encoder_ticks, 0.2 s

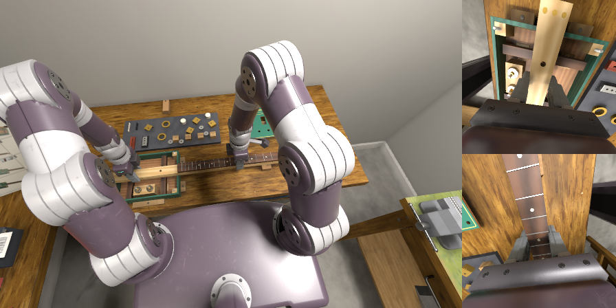R joints -18 30 27 110 5 17 -76, 355 -87 61, -8 0 -100, -100 0 8, 38. L joints 22 34 20 113 -6 17 -106, 355 313 64, -8 0 -100, 100 0 -8, 38. Torso joints 794. Base. Camera 8 -8 782, 47 -7 -88, -14 -99 0
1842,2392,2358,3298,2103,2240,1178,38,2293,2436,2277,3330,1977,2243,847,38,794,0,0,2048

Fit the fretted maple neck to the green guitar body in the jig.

1836,2386,2364,3305,2087,2214,1199,0,2295,2435,2281,3335,2005,2223,817,28,795,0,0,2048
